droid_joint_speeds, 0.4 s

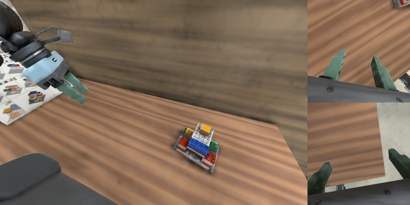R joints 134 78 -75 131 -72 107 -125, 362 -350 201, 1 0 -100, 0 -100 0, 110. L joints 123 85 -59 126 -66 91 0, 396 339 246, 23 -33 -91, -73 -68 6, 50. Torso joints 308. Base. Head 21 42. Camera 222 30 455, 69 27 -67, 36 -93 0

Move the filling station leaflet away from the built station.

[0.01, 0.00, 0.01, 0.00, 0.01, 0.01, 0.00, 0.00, 0.11, 0.65, -0.07, -0.27, 0.21, 0.00, -0.27, 0.54, -0.003, 0.000, 0.000, 0.000, 0.00, 0.00]
